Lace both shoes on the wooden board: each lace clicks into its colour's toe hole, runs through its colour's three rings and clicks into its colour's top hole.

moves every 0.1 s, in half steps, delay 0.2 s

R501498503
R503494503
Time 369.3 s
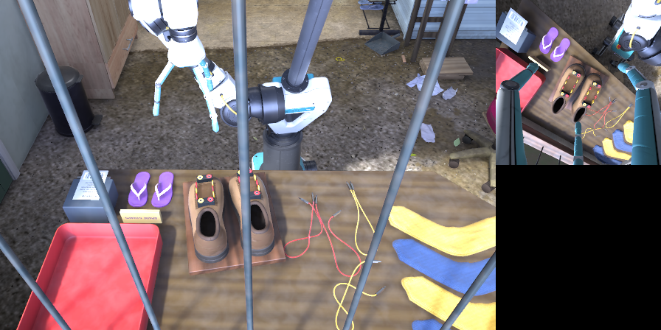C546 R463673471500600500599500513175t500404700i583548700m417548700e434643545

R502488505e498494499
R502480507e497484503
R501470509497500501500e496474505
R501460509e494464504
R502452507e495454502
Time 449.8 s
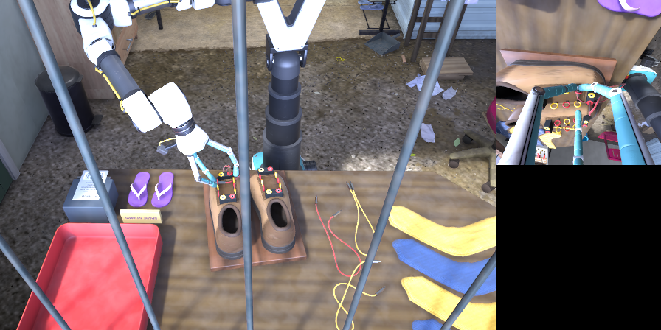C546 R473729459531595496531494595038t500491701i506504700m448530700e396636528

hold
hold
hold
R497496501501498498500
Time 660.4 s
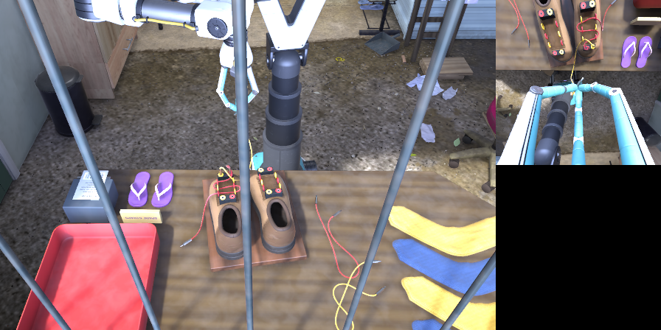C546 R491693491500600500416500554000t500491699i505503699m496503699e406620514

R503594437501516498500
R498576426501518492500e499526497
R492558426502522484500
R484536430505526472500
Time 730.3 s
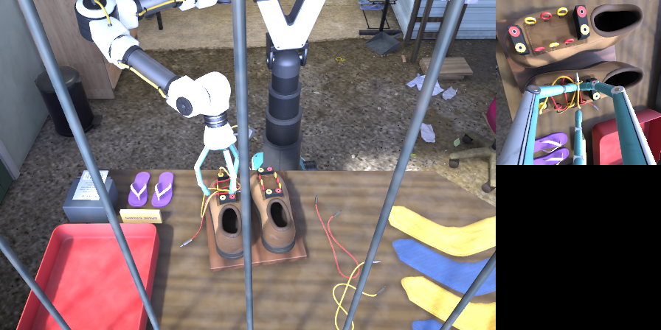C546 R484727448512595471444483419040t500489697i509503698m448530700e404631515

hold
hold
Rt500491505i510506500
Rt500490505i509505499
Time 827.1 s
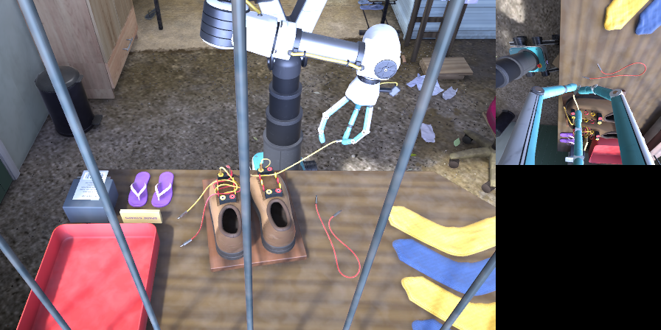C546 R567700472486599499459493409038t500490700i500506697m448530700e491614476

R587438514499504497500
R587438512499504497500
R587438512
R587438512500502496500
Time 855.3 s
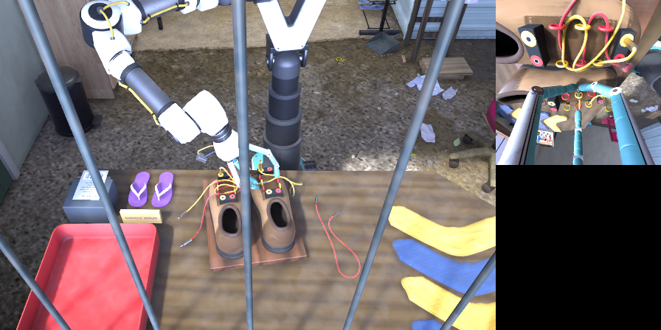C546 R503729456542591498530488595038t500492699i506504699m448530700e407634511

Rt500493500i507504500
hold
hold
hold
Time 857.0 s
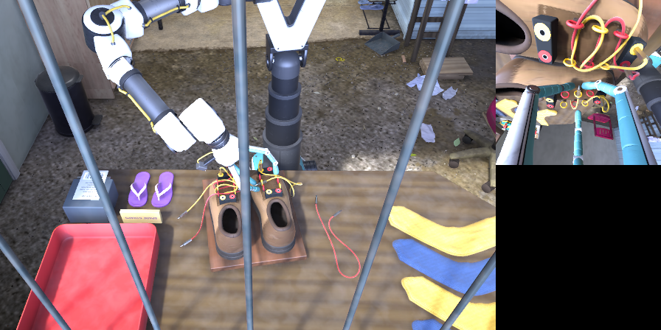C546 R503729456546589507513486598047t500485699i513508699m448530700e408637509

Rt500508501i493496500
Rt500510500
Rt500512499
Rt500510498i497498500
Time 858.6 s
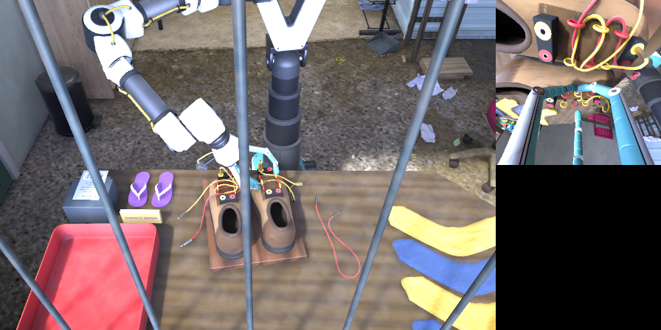C546 R503729456546589507513486598035t500494700i505504700m448530700e408637509

Rt500497499
Rt500496500
Rt500497500
hold
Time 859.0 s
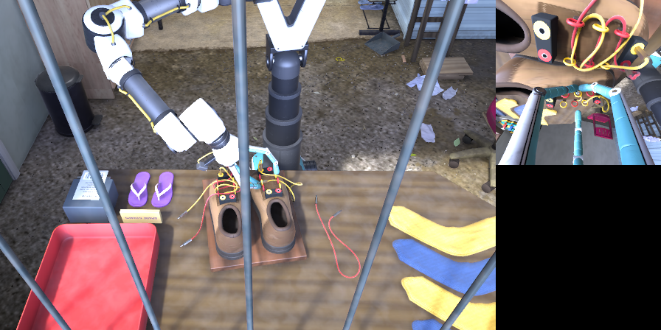C546 R503729456546589507513486598036t500493700i506504700m448530700e408637509

Rt500498500
hold
hold
hold
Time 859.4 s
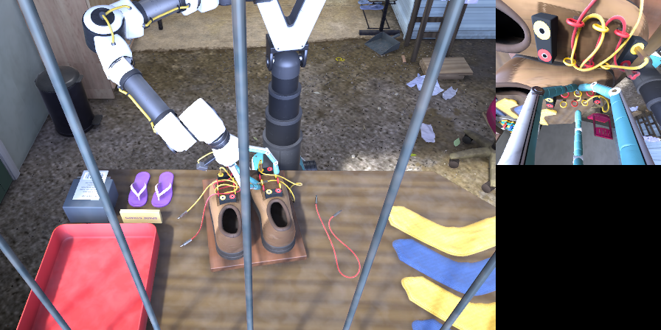C546 R503729456546589507513486598037t500491700i506503700m448530700e408637509

hold
hold
R501498503498502506500
R501496503498506512500
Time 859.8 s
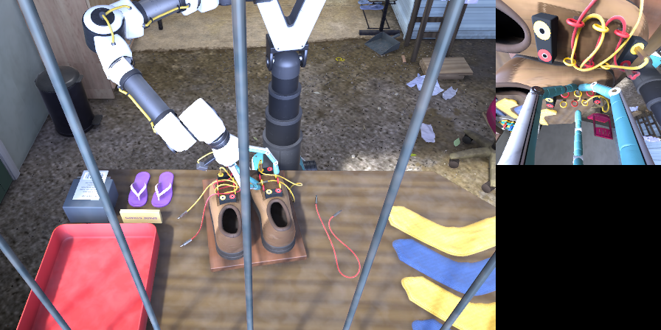C546 R503729456546589507513486598038t500491700i506503700m448530700e408637509

R503496503495512518500t500501500
R504494506493516523500t500501500
hold
R503494503496506511500
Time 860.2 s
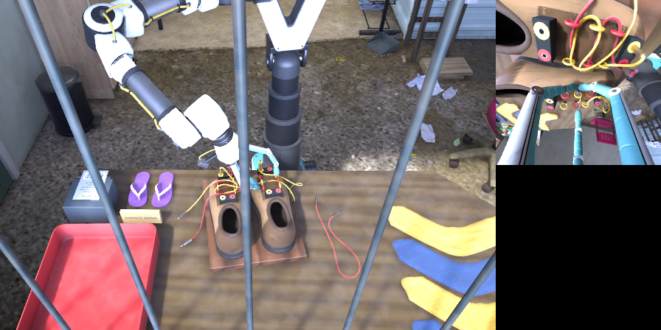C546 R503729456539592502519490598037t500492700i506503700m448530700e409634508

hold
hold
hold
hold
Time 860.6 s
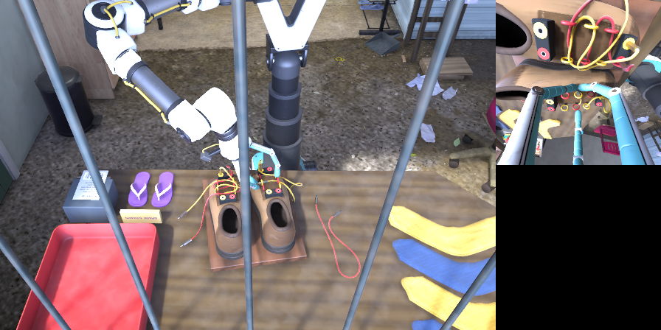C546 R503729456534594499522492597037t500492700i506503700m448530700e410632507

Rt500493500i508504500
hold
hold
hold
hold
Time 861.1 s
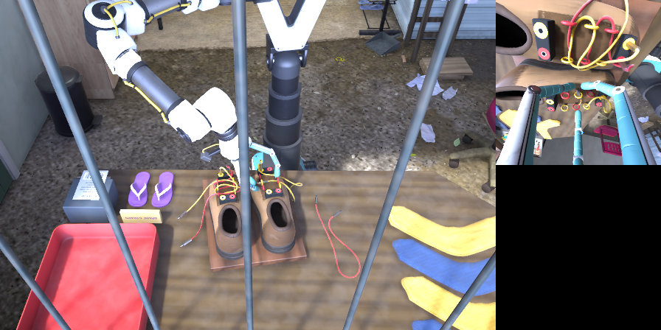C546 R503729456534594499522492597048t500485700i514507700m448530700e410632507

R501498503
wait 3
R501488503
R503476503
R507464503499500504500
R512462507496496511500
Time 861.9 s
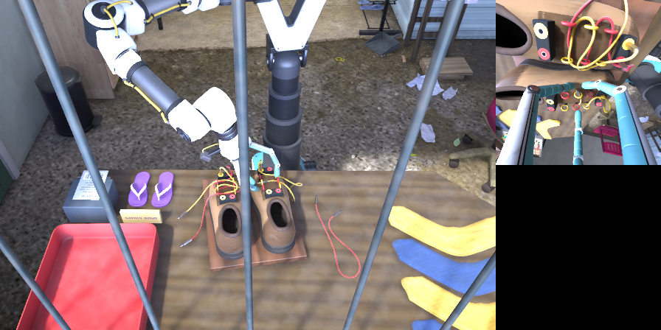C546 R503728456534594499522492597048t500485700i514507700m448530700e410632507

R524472511491492524500e529460470
R534482513487488534500
R539492515484486541500
R539494515483484545500
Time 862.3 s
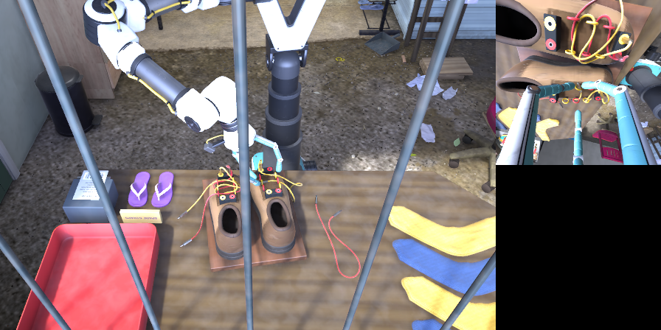C546 R505723457524597496519499598048t500485700i514507700m448530700e414626503

R538498517485486545500
R535500516486486542500
R525508512490490531500
R517514507494494521500
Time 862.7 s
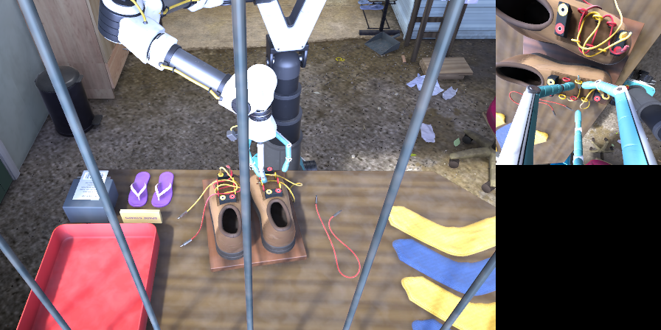C546 R509723459500599488510512599048t500485700i514507700m448530700e430618491

R507520505
R503524503
R501524503
R501520503
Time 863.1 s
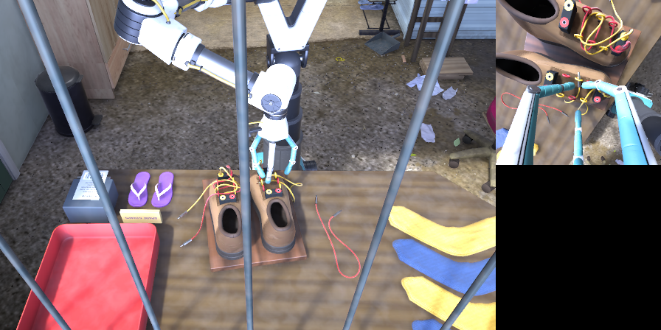C546 R511726459492599485506515599048t500485700i514507700m448530700e438618487

R503512503i500501500
R501508503i502503501
Rt500499501i504504501
Rt500498501i506506502
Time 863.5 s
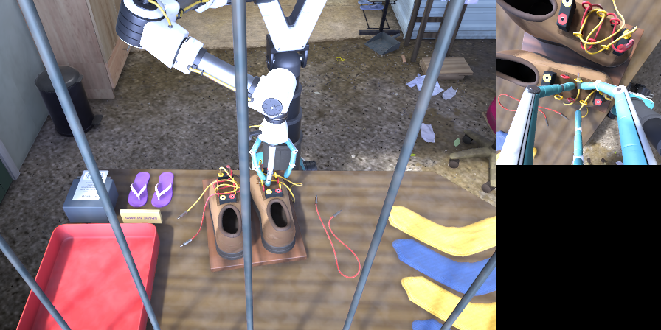C546 R511728459492598485506516599046t500486699i511506699m448530700e438619486

Rt500497502i507507502
Rt500496502i509507503
Rt500507502i499501503
Ri493497502
Rt500507502i492496502
Rt500511500i493495499
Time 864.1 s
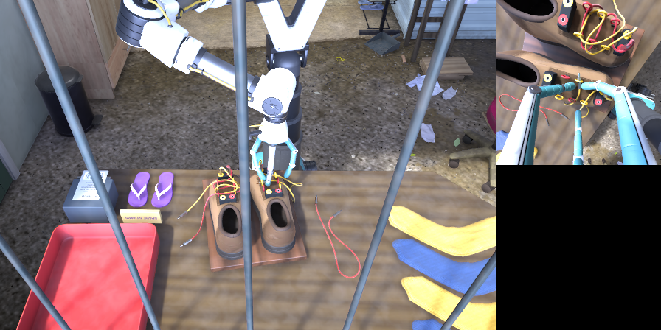C546 R511728459492598484506516598044t500488701i510507701m448530700e438618486

Rt500513497i498497497
Rt500513494i504499497
Rt500506495i507500497
Rt500500496i506497497
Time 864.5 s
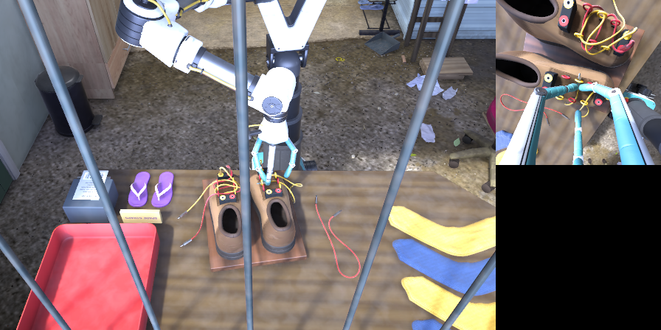C546 R511728459492598484506516598037t500496700i508506700m448530700e438619486

Rt500494498i501494497
Rt500489501i497492499
Rt500487505i494493502
Rt500493505i492496502
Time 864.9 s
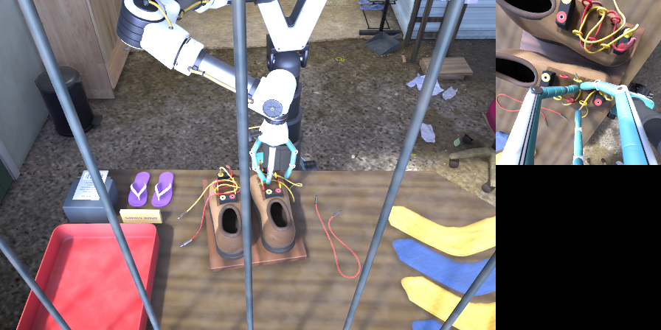C546 R511729459492599485506515599040t500492696i511503697m448530700e439619486

Rt500499504i490499502
Rt500502503i488503500
Rt500502503i488504498
R499504497500506500500i489501495
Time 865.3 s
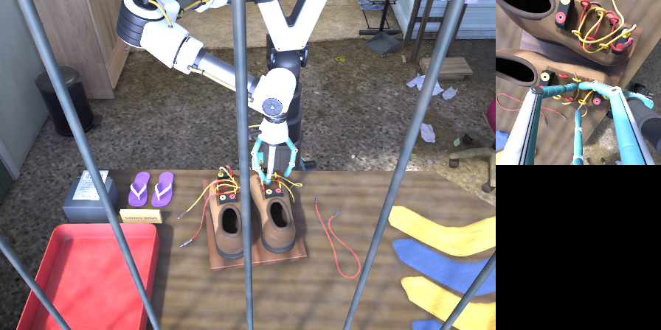C546 R511728460492599485506515599038t500492700i507505702m448530700e438619486

R496502494500514500500t500498501i498498496
R494502493500520500500t500496500i510495498
R492500493500522500500t500492499i510495500
R493498495500516500500t500492498i514494502
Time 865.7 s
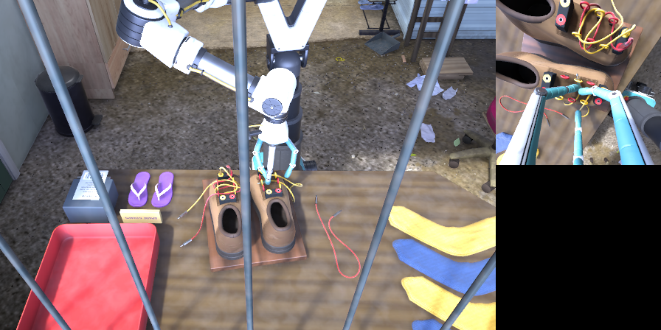C546 R510728459491599485511516598035t500495700i501507698m448530700e438619486

Rt500492498i515493503
Rt500495500i513494504
Rt500502501i511494504
Rt500505501i508494503
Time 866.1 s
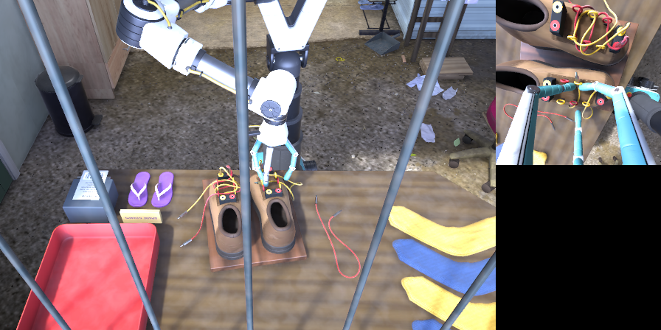C546 R510728458490599486518515597043t500485698i509503699m448530700e438619486

Rt500505501i507496503
Rt500496501i514500502
Ri517501501
Ri514499499
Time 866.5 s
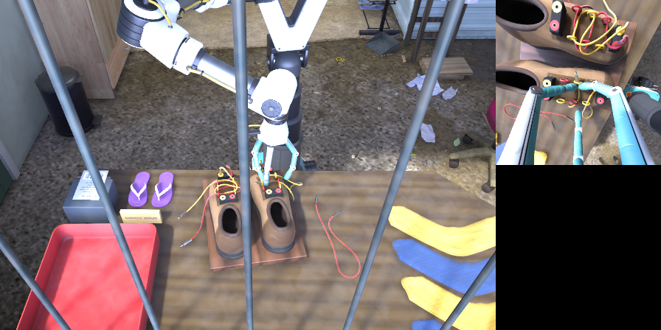C546 R510728458490599486518515597041t500489700i508503701m448530700e438619486

Ri515499500
Rt500496500i518500501
Rt500494500i521501503
Rt500493501i520500504
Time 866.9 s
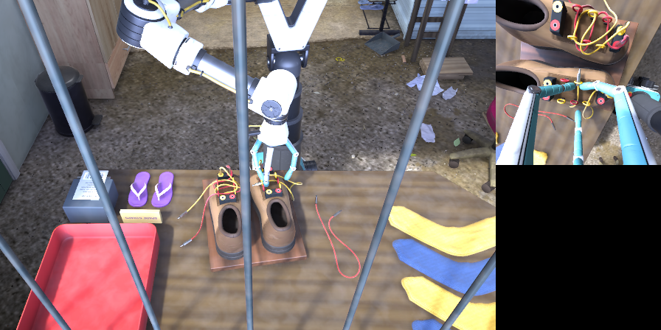C546 R510728458490599486518515597044t500486699i511505697m448530700e438619486

Ri514497504
Rt500498502i508495504
hold
hold
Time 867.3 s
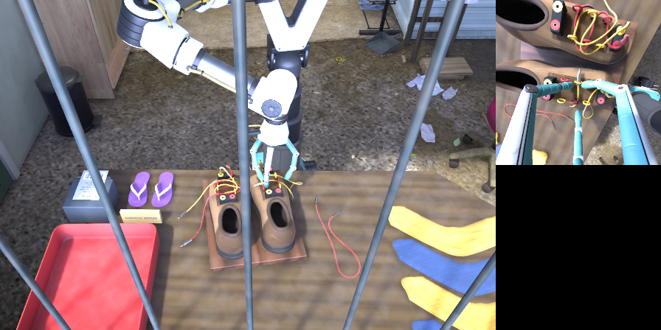C546 R510728458490599486519515597050t500481700i514505699m448530700e438619486

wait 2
R498492499e502492501
R499482502
R496474500501502492500t500504499i499501500
R491474501501506481500i495501498
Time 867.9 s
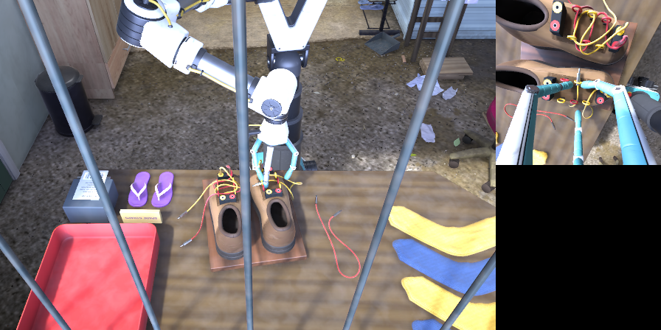C546 R510727458490599486518515597050t500480701i514505701m448530700e438618486

R479478498503510469500t500506497i489504496
R473488498507514460500t500503499i496501498
R468496494510514452500t500501500i501501500
R467498491511514450500t500498501
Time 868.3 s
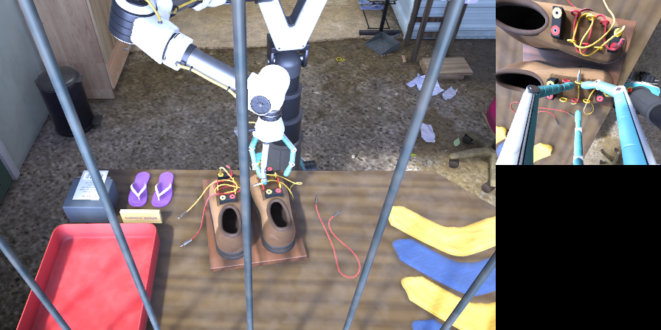C546 R508724458501599488524511597045t500486699i510507699m448530700e426620493

R469498492509514454500i503501501
R472498494509512461500
R482498495506510472500
hold
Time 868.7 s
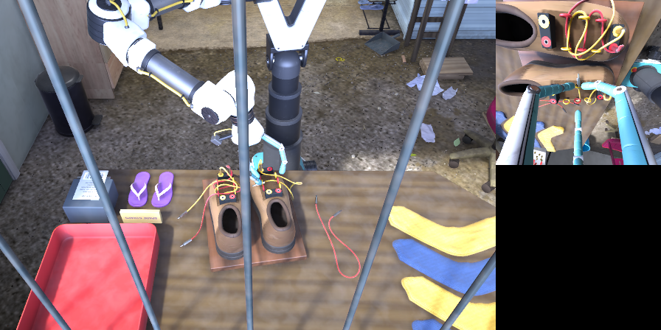C546 R504724457527596494532497595047t500485700i513507699m448530700e411628506

hold
R504498501500500500500
hold
hold
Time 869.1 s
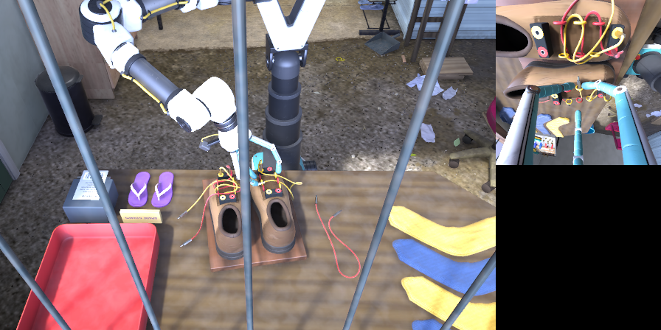C546 R503724456535593495535492593048t500485700i513508699m448530700e408630509

R501504503500492494500
R500512500503482486500
R499520497503478482500
R501522498503478482500
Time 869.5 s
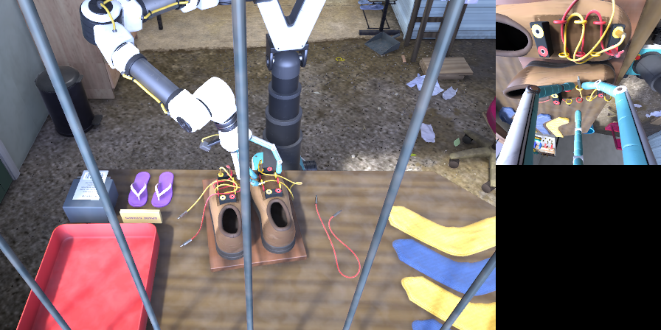C546 R503724456537593496533491594048t500485700i513508699m448530700e408632510

R503522499503486486500
R504516501
R506510502
hold
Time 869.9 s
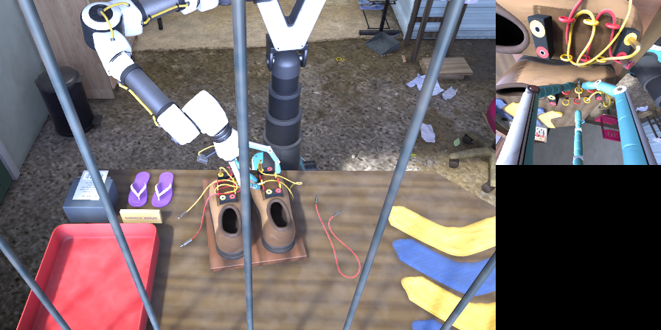C546 R504728456545589503521486597048t500485700i513508699m448530700e407636510

R503500503
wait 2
Rt500509500i494497500
Rt500509501
Rt500509501
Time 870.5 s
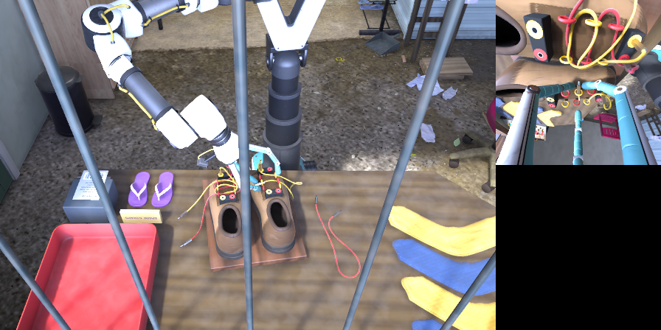C546 R504728456546589503521486597047t500485699i513507700m448530700e407637510

Rt500506500i497497499
Rt500505498i495495498
Rt500503497i493492498
Rt500500497i492490497
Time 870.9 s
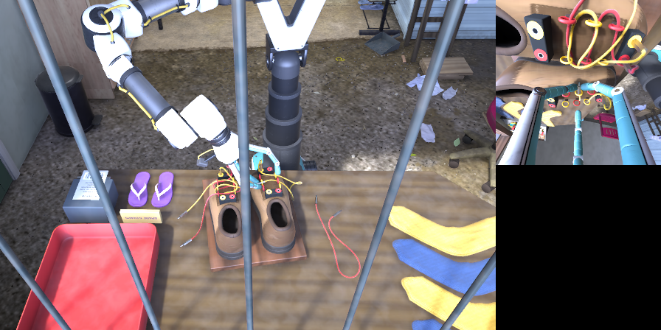C546 R504728456546589503521486597040t500493701i509507700m448530700e407637510

Rt500498497i491489496
Rt500499497i491489495
Ri491491494
Rt500505500i491493494
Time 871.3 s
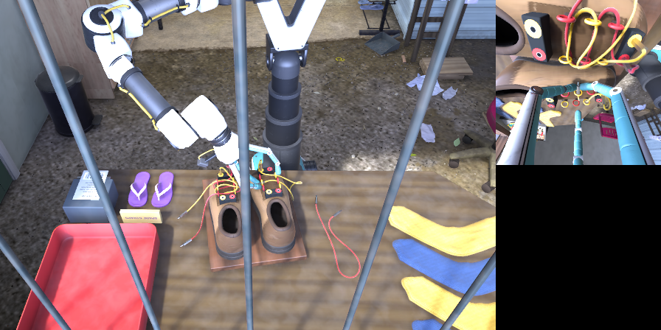C546 R504729456546589503520486597040t500489698i508503700m448530700e408637510

hold
hold
hold
R497496501499500504500
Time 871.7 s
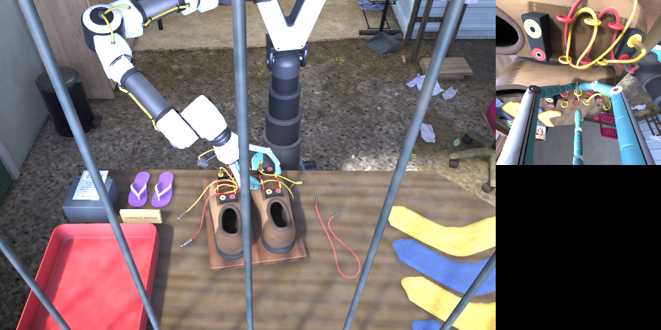C546 R504729456546589503520486597040t500489699i507503698m448530700e408637510

R491494501497500507500
R487492499495500513500e501480498
R487492499494500515500t500501501i504505503
R492492499495500513500
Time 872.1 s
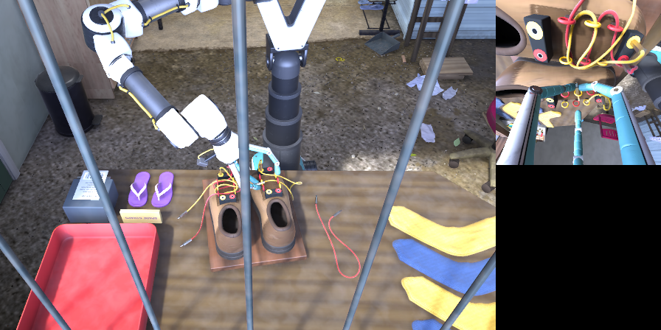C546 R503728456544590503521487597036t500491699i503500696m448530700e408635510

Ri504504503
hold
hold
hold
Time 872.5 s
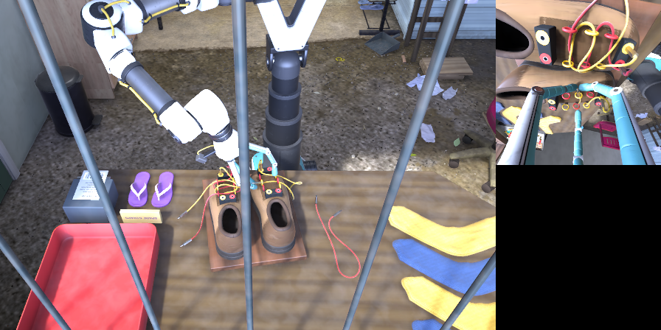C546 R501728455538592500522491597039t500492700i508504700m448530700e408633509

hold
R507500505
R510502506
R514504508
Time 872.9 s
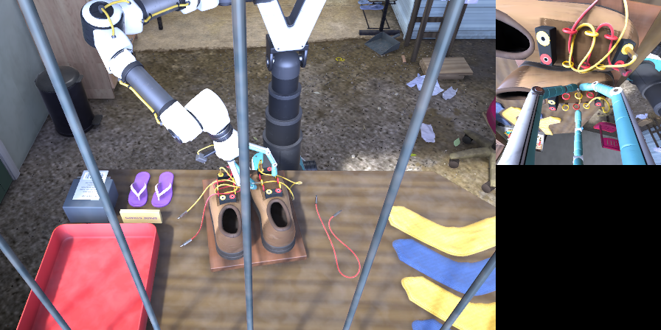C546 R501728455538593500522491597039t500492700i508505700m448530700e408633509

R515504506
hold
hold
hold
